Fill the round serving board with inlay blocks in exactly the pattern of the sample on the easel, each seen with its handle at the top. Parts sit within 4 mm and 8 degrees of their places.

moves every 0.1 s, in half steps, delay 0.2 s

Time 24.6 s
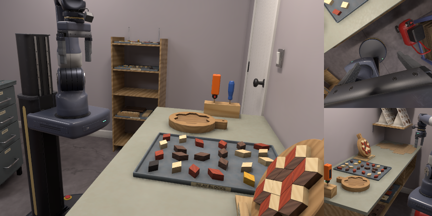C515 R427521471499600500458500409110e394456549

hold
B502498502
B509491506
B518482512
B527474517
B534468522
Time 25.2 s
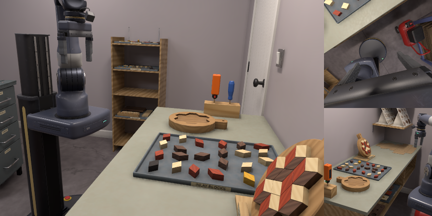C515 R429521469499600500459499409110e395456547

B540463527
B543459529
B546457530
B546457530
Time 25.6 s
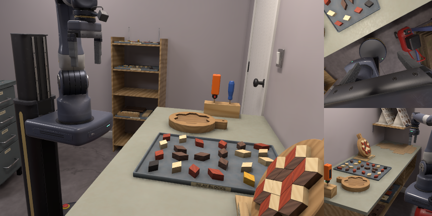C515 R443521453499600500466500406110e402456530

B544458530
B541461528
B536466524
B530471520
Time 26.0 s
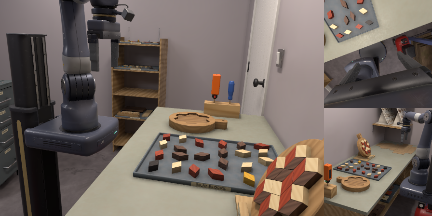C515 R464521431499600500475500403110e418456502

B522479515
B513487509
hold
hold
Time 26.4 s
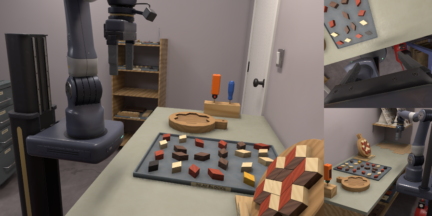C515 R475521422499600500480500402110e425456490

hold
hold
hold
R508508501500494500460
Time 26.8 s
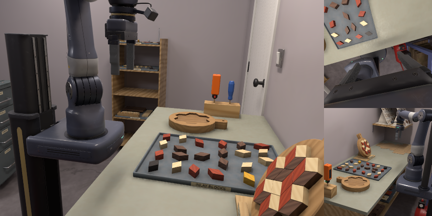C515 R475521422499600500480500402110e425456490

R520520503500490500460
R528532505500486500460
R539542506500482500460
R549554509500480500460
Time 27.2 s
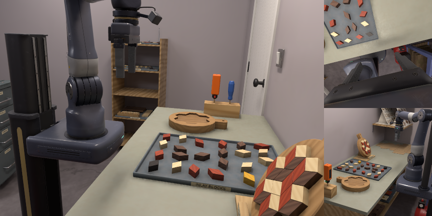C515 R479525423499600500487500401088e426455488

R556566509500480500465
R556572509502480499500
R557576511500480497500
R554578510499480498500
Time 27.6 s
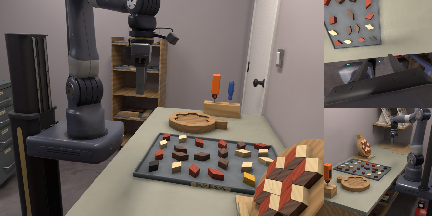C515 R490539424499600500502500400052e432455481

R554580510500480500500
R550582508502480499500
R547584508500480497500
R542584507499480498500
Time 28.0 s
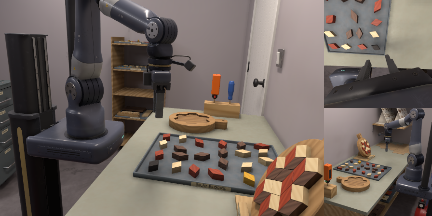C515 R501554426499600500515500401044e441456474

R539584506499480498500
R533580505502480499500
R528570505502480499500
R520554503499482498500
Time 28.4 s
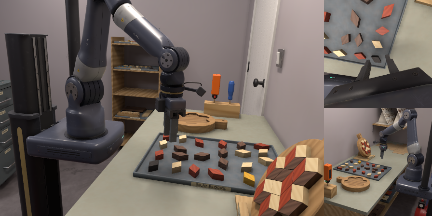C515 R511575428499600500532501405044e458461464

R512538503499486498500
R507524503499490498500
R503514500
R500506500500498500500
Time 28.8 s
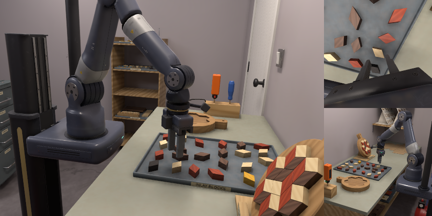C515 R514585429500600500543500410044e465465461

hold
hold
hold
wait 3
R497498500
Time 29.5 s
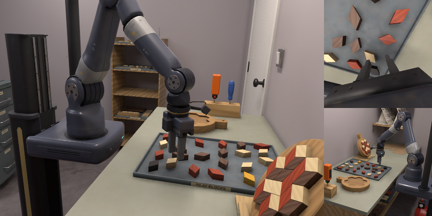C515 R515586429500600500543500410044e466465460

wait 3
R495498514500504500500
R489500525500510500500
R487506529500514500500
R489512525502516499500
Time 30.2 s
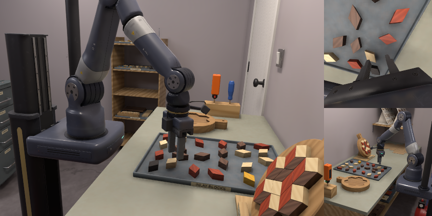C515 R514585430500600500542500409044e465465461

R493512515502512499500
R496508505500506500500
R498504501
hold
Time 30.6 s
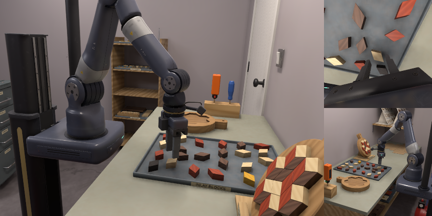C515 R512588435500600500532500405044e465464463

hold
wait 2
R500516500
R500530500
R500530500
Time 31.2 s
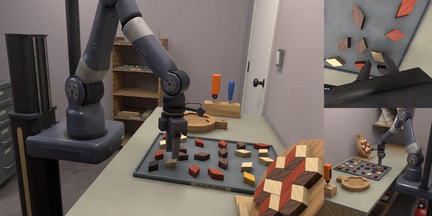C515 R512588435500600500532500405044e465464463

R500520500
R500510500
hold
hold
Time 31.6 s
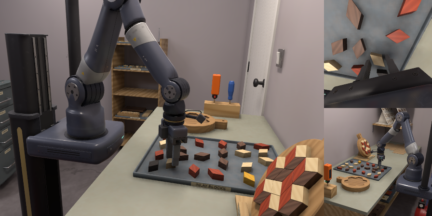C515 R512594435500600500532500405044e469467460

R497498500500500500460
R497498500500500500460
R500500500500500500460
R500500500500500500466
hold
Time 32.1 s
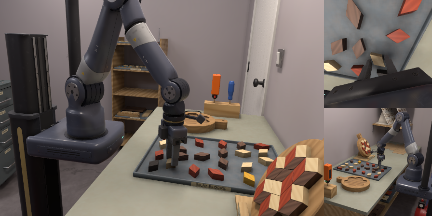C515 R512594435500600500532500405029e469467460

hold
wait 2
R498486501
R498470501
R500452503500496500500
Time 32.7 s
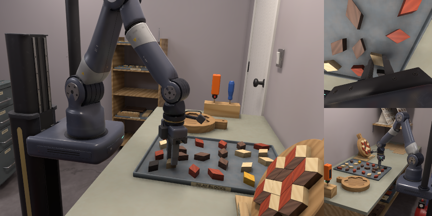C515 R512593435500600500532500405027e468466461

R503440510500492500500
R514436537500490500500
R526444563500488500500
R534460584500488500500
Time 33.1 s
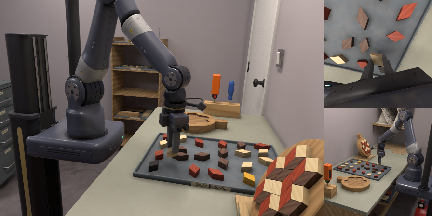C515 R513583437500600500536500407027e463463464

R536478595502488499500
R540490600502488499500
R540498600503488500500
R540500600503488500500
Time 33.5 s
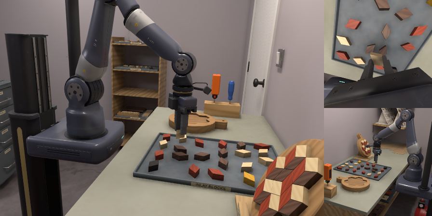C515 R522575459500600499545499411027e460460475

R540500600502488499500
R541500601502486499500
R538500601502486499500
R540500600502488499500
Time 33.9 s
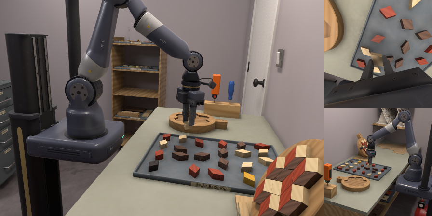C515 R531575480500600500553500415027e466462482

R541500601503488500500
R540500600501488502500
R540500600500488500500
R540500600502488499500
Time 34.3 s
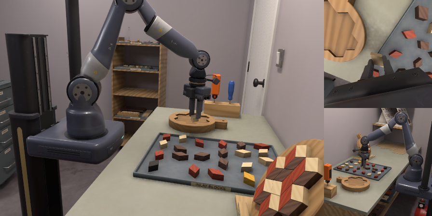C515 R540575502499600500561500421027e473466490

R538498598502488499500
R538500598502486499500
R538500598502486499500
R535502586502488499500
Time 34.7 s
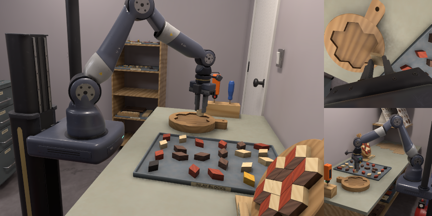C515 R548575522500600500567500426027e479470498

R528504573502488499500
R522504558502490499500
R515504541500492500500
R510506525500494500500
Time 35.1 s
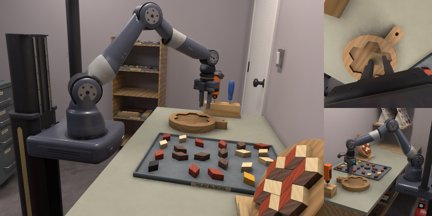C515 R556576540500600500574500433027e486478508

R504506512502496499500
R500502503
hold
R499498498
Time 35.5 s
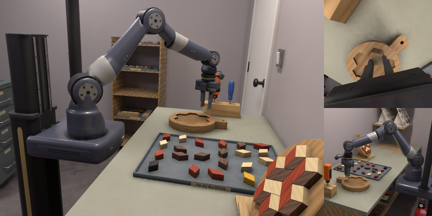C515 R558578545500600500577500436027e489482511

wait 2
R502506496
R505514494
R505518494
R502518496
R500518497
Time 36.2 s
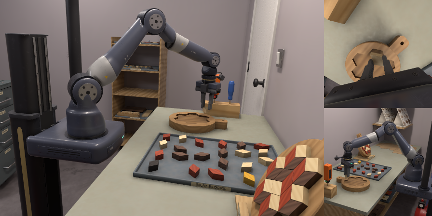C515 R559579544500600500577500436027e490483511

R499516498
R499512498
R499510498
R499516498
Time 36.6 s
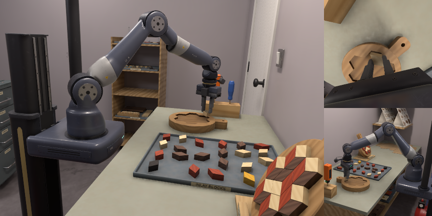C515 R560584544500600500577500436027e491485512

R496520498500500500510
R496514498500500500504
hold
R499498498
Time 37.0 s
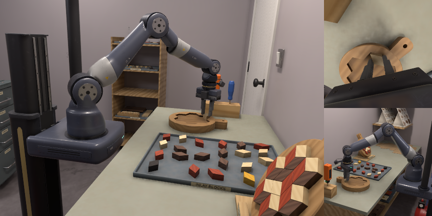C515 R559588544500600500577500436037e493487512

hold
hold
R499486498
R494472495500500500512
R480470480500504500500
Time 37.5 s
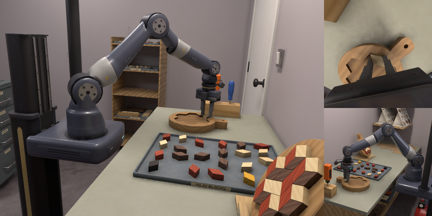C515 R560588544500600500577500436031e492486512

R464476460500508500500
R449482443500510500500
R438488431500514500500
R432494426500514500500
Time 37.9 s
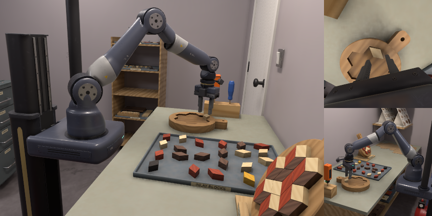C515 R554582538500600500574500433043e486478507

R428498421500514500500
R430498423498516501500
R430498423498516501500
R428500421500514500500
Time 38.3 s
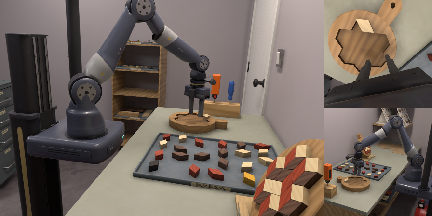C515 R541582524501600501568500426043e478470501

R431500424500514500500
R430504423498514501500
R432506423498514501500
R439510433500514500500
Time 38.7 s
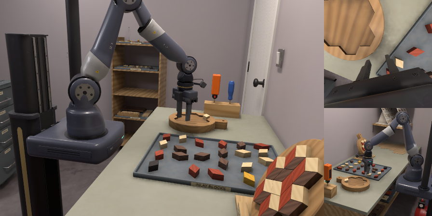C515 R526582508501600501559500419043e467463492

R449514443500514500500
R462520458498512501500
R475520471498510501500
R486518483498508501500
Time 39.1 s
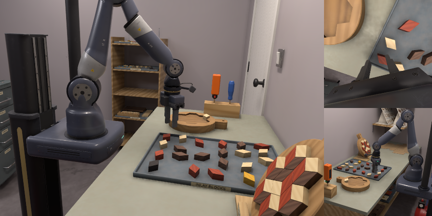C515 R512584492501600501549500413043e458460486

R494512492
R498506497500502500500
hold
hold
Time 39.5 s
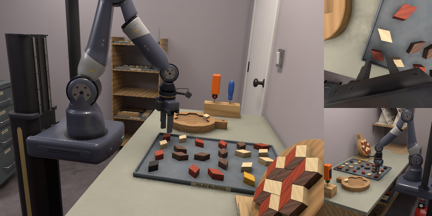C515 R509588489500600500545500410043e460460485

R500500500
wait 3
R501514502
R504528502
R503530500
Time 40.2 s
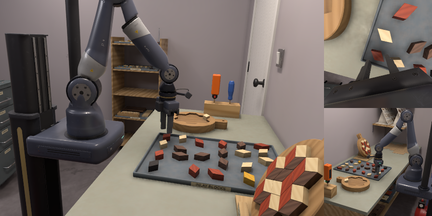C515 R509588489500600500544500410043e461460485

R500520500
R499510498
hold
hold
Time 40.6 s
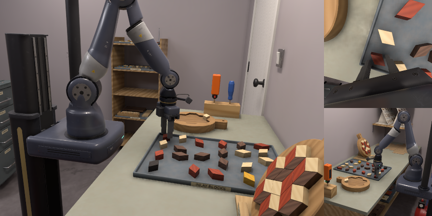C515 R510594490500600500544500410043e466462486

R499498498500498500460
R499500498500498500460
R500500500500500500463
hold
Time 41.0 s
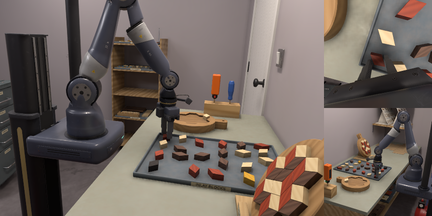C515 R510594490500600500545500411033e466462486

hold
hold
R499486498
R500470500
R501452504500506500500
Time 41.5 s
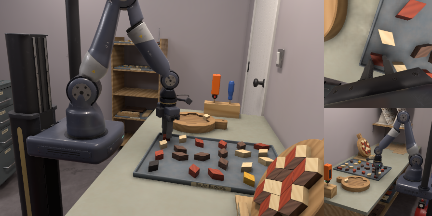C515 R510594490500600500545500411027e466462486

R507442513500512500500
R527446537500516500500
R546458563501520502500
R557474580501522502500
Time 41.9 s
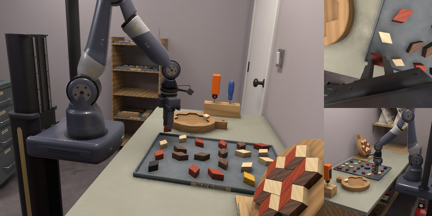C515 R513582494500600500538499407027e457459486

R561486584502522499500
R561494584502522499500
R562498586503522500500
R563500588503522500500
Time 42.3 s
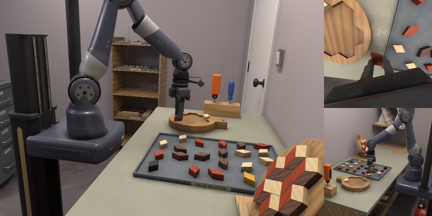C515 R526578512500600499521499402027e465463493

R563498588500522500500
R564500585500522500500
R562502583502522499500
R555502576502522499500
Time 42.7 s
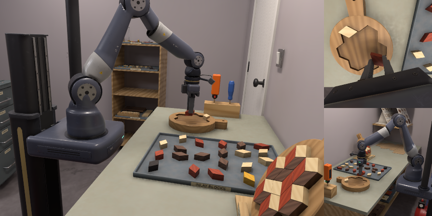C515 R540578531499600499504499400027e477471503

R547502565502522499500
R535504549502518499500
R527506537502516499500
R516506523502510499500
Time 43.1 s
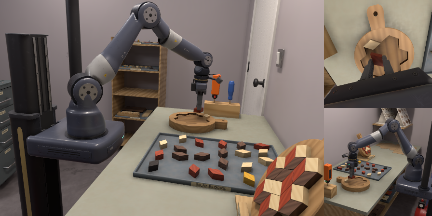C515 R551579545499600500489500401027e485479511

R507504510499506498500
R501502502
hold
hold
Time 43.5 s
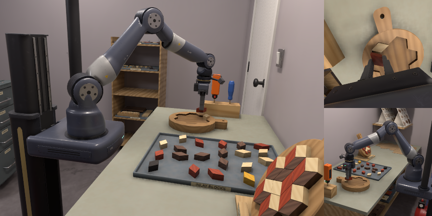C515 R554581549500600500483500401027e487482513

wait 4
R498496497
hold
hold
hold
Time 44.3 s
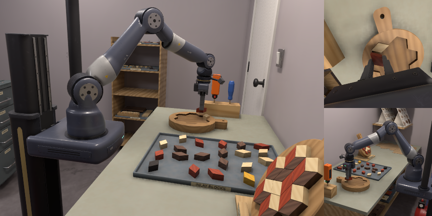C515 R554581549500600500483500401027e487482513

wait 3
R497504500
R497510500
R497516500
R499516498
R500512497
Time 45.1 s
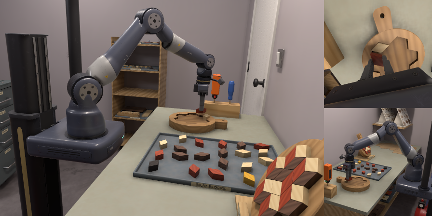C515 R554582549500600500483500401027e488482514

R502510496
R500510497
R499512498502500499510
R497508500500500500504
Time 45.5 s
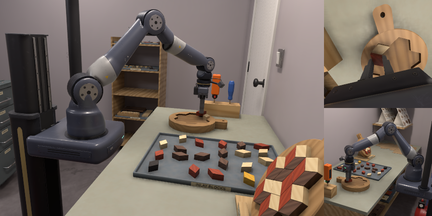C515 R554585549500600500483500401027e489484514

hold
R499498498
hold
hold
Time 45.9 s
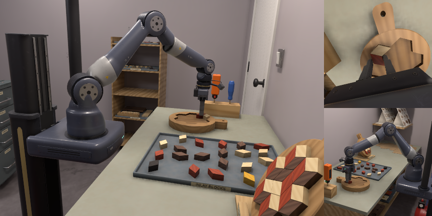C515 R554587549500600499483499401031e490485515

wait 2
R498484497
R494472492502500499512
R486474471502494499500
R476482446500486500500
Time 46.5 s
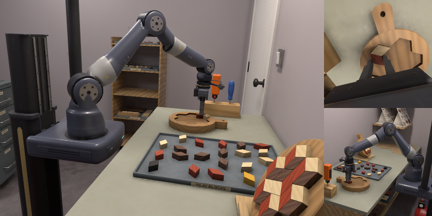C515 R554586548500600499483499401031e489484514

R464488422500480500500
R459492412500476500500
R455496404500474500500
R456498401500474500500
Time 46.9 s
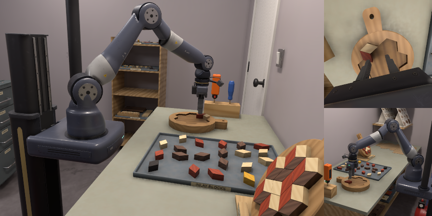C515 R548582535500600500495500400043e482474505

R452498396498474501500
R452500396498474501500
R455502399500474500500
R456506401500474500500
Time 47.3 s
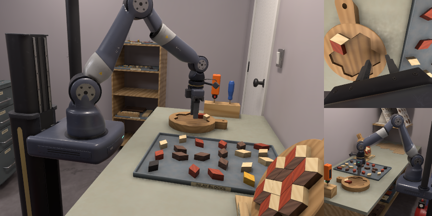C515 R539582517500600500512500401043e476469497

R459510412499474498500
R466514426497474500500
R475516444498476501500
R482520461498480501500
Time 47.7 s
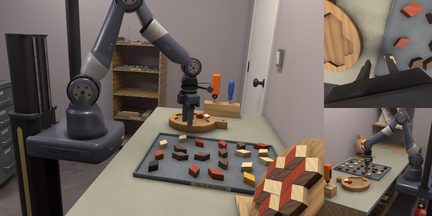C515 R530583496500600501532501405043e470464488

R489518478500486500500
R496514491
R499506498499498498500
hold
